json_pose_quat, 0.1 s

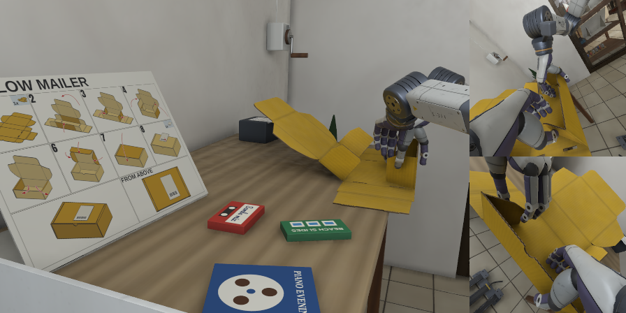R 501 -79 802, -14 -4 -99, 95 28 -14, 61, tips 15 9 125, 20 87 125, 4 83 125, -12 79 122, -28 80 109. L 522 69 845, 5 -26 -96, -18 95 -26, 33, tips 15 -22 125, 21 -70 125, 4 -70 126, -12 -71 121, -28 -73 109. Base. Camera 483 1091 1079, 40 -89 -24, -91 -41 0
{"right": {"position": [0.501, -0.079, 0.802], "rotation": [0.043, -0.595, -0.800, 0.057], "gripper": 0.061, "thumb": [0.015, 0.009, 0.125], "index": [0.020, 0.087, 0.125], "middle": [0.004, 0.083, 0.125], "ring": [-0.012, 0.079, 0.122], "little": [-0.028, 0.080, 0.109]}, "left": {"position": [0.522, 0.069, 0.845], "rotation": [0.014, -0.095, 0.987, -0.133], "gripper": 0.033, "thumb": [0.015, -0.022, 0.125], "index": [0.021, -0.070, 0.125], "middle": [0.004, -0.070, 0.126], "ring": [-0.012, -0.071, 0.121], "little": [-0.028, -0.073, 0.109]}, "base": [0.000, 0.000, 0.000]}

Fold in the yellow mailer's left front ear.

{"right": {"position": [0.497, -0.081, 0.794], "rotation": [0.052, -0.593, -0.800, 0.070], "gripper": 0.059, "index": [0.021, 0.084, 0.125], "middle": [0.004, 0.084, 0.125], "little": [-0.028, 0.081, 0.109]}, "left": {"position": [0.505, 0.043, 0.844], "rotation": [0.005, -0.047, 0.992, -0.113], "gripper": 0.029, "thumb": [0.016, -0.026, 0.125], "middle": [0.004, -0.070, 0.125]}}
